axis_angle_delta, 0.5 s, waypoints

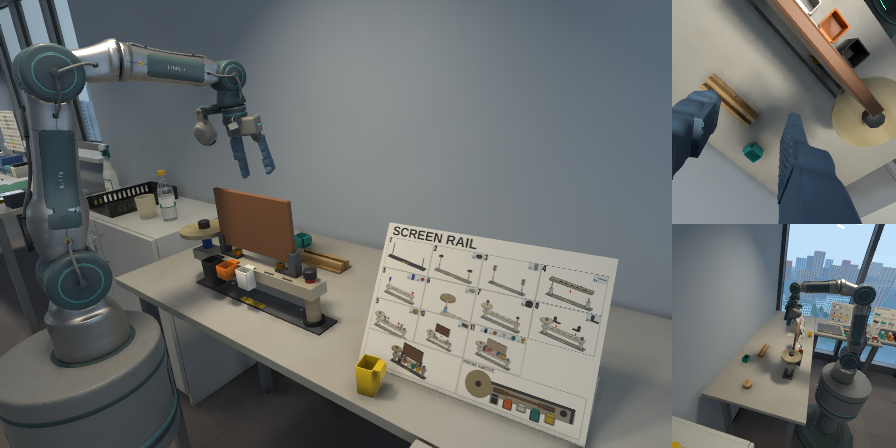R 482 51 339, 9 2 -100, -68 73 -5, 55. Base. Camera 5 -1027 588, 54 77 -34, 80 -59 -7

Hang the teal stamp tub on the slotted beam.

position: 13.0 10.2 -13.5; rotation: -0.07 0.07 0.99 33.2; gripper: 5.5
base: 0.0 0.0 0.0
